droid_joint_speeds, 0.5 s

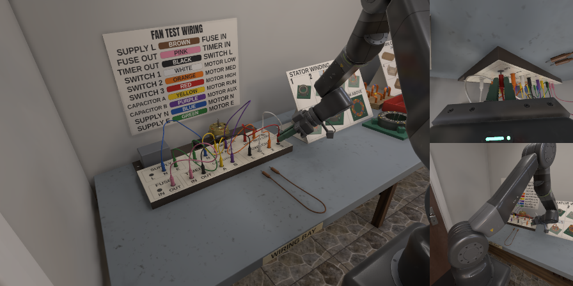R joints 28 55 76 67 53 -118, 635 -144 882, 55 54 -63, -71 70 -1, 11. Torso joints 480. Base. Camera 29 431 1335, 78 -38 -49, -48 -88 -9

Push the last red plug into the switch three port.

[-0.02, 0.05, -0.02, -0.01, -0.03, 0.00, 1.00, 0.000, 0.000, 0.000, 0.000]
